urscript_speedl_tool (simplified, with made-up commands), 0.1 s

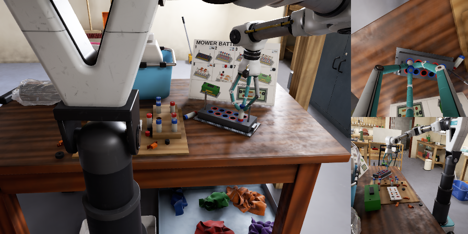R 267 494 994, -3 100 3, -60 -4 80, 14, tips 0 -10 199, 13 9 199, -13 9 199. Base. Camera 596, 0 47 88, 100 0 0

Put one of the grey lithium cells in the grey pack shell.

speedl(in_tool([0.000, 0.005, 0.022, 0.00, 0.00, 0.00]), a=5)
rq_move(237)
set_thumb([0.000, 0.000, 0.000])
set_index([0.000, 0.000, 0.000])
set_middle([0.000, 0.000, 0.000])
set_base([0.000, 0.000, 0.00])
